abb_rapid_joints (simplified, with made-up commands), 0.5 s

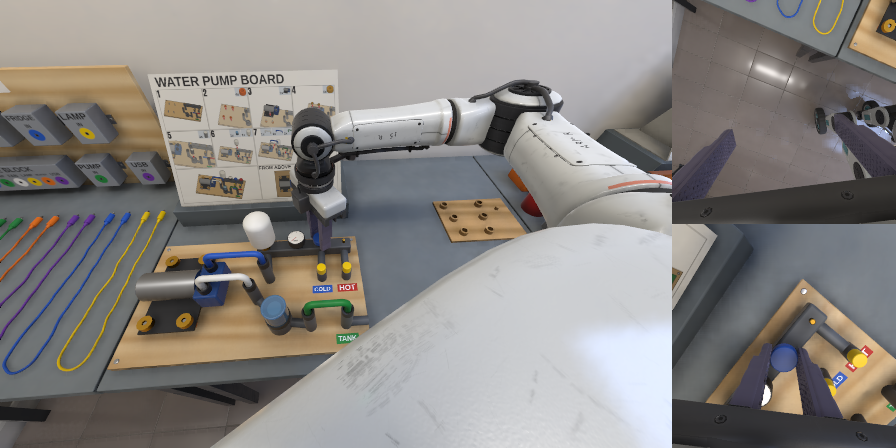R joints 83 47 -90 108 -96 87 151, 437 -204 63, 0 0 -100, -100 0 0, 32. L joints 141 85 -112 112 -74 115 -150, 330 431 270, 0 0 -100, 0 -100 0, 128. Torso joints 392. Base. Head -34 49. Camera 135 -44 508, 54 -37 -76, -56 -83 0
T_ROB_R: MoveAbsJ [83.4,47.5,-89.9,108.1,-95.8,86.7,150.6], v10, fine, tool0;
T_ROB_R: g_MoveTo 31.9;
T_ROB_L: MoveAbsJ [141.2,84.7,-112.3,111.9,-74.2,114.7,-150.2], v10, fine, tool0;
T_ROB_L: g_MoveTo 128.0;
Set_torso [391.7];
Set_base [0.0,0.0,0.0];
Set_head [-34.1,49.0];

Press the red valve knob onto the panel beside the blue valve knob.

T_ROB_R: MoveAbsJ [84.2,47.8,-89.3,108.2,-94.8,87.7,150.3], v20, fine, tool0;
T_ROB_R: g_MoveTo 46.9;
T_ROB_L: MoveAbsJ [141.2,84.7,-112.3,112.0,-74.3,114.7,-150.2], v10, fine, tool0;
Set_base [0.0,-0.1,0.0];
